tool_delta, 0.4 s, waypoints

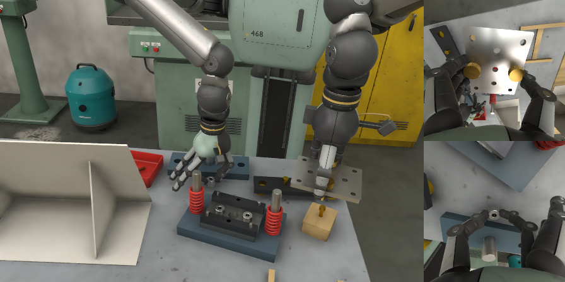R 9 583 749, -1 100 0, -96 -1 -28, 16, tips 0 -18 144, 23 96 134, 0 15 145, -23 95 136. L 218 417 556, -1 100 0, -35 0 -94, 89, tips 0 54 145, 23 -52 147, 0 -52 146, -23 -52 147. Base. Camera 610, 1 53 85, 100 -2 0

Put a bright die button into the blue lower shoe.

R499500461500500500485t500515494i500489507m500479491r500492506 L500499497500500500485t500451489i500528497m500530497r500529497 B500500500
